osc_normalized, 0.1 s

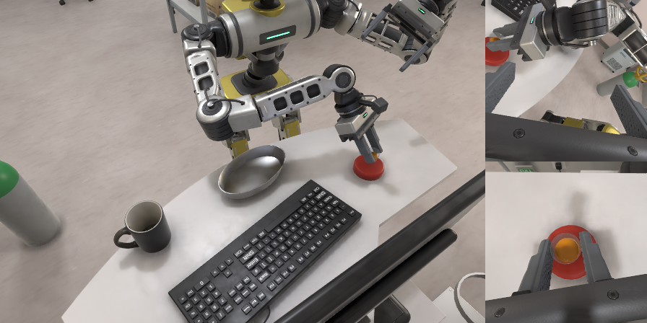R 528 46 1022, 55 27 -79, 43 -90 0, 31. L 383 142 1200, 16 -85 -51, -84 -38 38, 110. Camera 911 -448 1643, -61 24 -76, 41 91 -4

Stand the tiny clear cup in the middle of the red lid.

[0.004, 0.001, -0.005, 0.000, 0.003, 0.010, 0.46, 0.000, 0.000, 0.000, 0.000, 0.000, 0.000, -1.00]
